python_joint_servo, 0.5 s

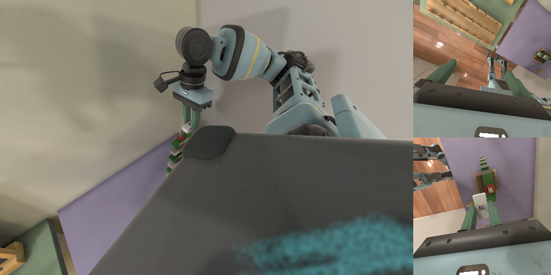R joints 141 86 -100 132 110 -98 154, 317 -354 343, 4 13 -99, 97 -26 0, 25. L joints 12 140 36 87 142 -107 26, 372 344 609, 0 0 -100, 0 -100 0, 110. Torso joints 462. Base. Head -63 45. Camera 116 -72 622, 32 -63 -71, -89 -46 0
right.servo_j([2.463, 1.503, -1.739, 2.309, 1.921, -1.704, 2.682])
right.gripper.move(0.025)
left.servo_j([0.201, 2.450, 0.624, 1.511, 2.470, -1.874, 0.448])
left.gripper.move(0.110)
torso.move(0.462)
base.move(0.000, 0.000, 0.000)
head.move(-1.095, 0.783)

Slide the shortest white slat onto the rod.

right.servo_j([2.449, 1.466, -1.741, 2.285, 1.915, -1.685, 2.689])
right.gripper.move(0.012)
